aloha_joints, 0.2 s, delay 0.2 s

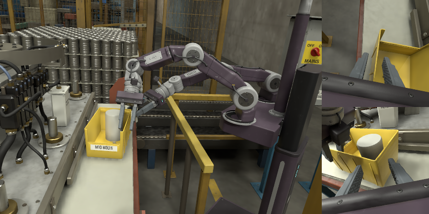R joints -51 74 39 82 21 -91, 468 451 995, 27 87 -41, 96 -29 1, 60. L joints 34 49 66 -39 69 106, 378 589 991, -31 49 -81, 83 56 3, 34. Torso joints 654. Camera -299 1252 1450, 57 -74 -36, -78 -62 6
[0.597, 0.858, 1.150, -0.677, 1.197, 1.855, 0.31, -0.881, 1.287, 0.677, 1.425, 0.363, -1.590, 0.55, 0.654]

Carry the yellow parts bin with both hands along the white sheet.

[0.588, 0.709, 1.130, -0.643, 1.335, 1.752, 0.31, -0.884, 0.987, 0.859, 0.761, 0.456, -0.957, 0.55, 0.653]
